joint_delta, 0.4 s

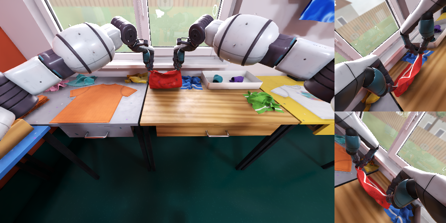R joints 131 33 -85 81 70 -57 32, 969 -66 961, 14 6 -99, 92 36 15, 0, tips 23 51 152, 30 69 155, 6 65 153. L joints 122 35 -71 82 65 -63 25, 969 108 957, 14 -5 -99, -92 37 -15, 0, tips 15 -50 152, 26 -61 154, 6 -62 153. Torso joints 266. Base. Head 0 42. Camera 265 0 1221, 74 0 -67, 0 -100 0

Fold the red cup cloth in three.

R513537519560489490521500t500512496i499488496m500499499 L507523517560482486543500t509477491i502516494m500505498 B500500500
